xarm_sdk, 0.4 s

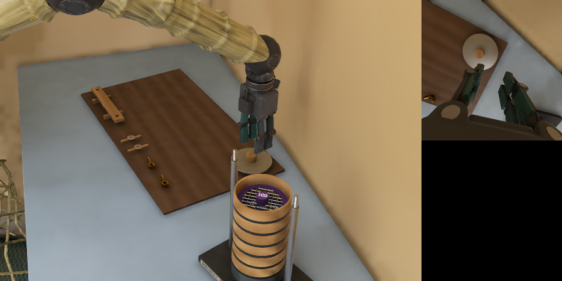R 872 -143 128, -1 0 -100, 56 -83 -1, 42. Base. Camera 693 -1276 942, 5 81 -58, 100 -6 0
arm.set_servo_cartesian([871.7, -142.8, 127.8, -179.5, 0.3, 33.8])
arm.set_gripper_position(322)
base.move(0.0, 0.0, 0.0)

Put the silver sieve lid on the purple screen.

arm.set_servo_cartesian([871.7, -88.5, 88.5, -179.5, 0.1, 33.8])
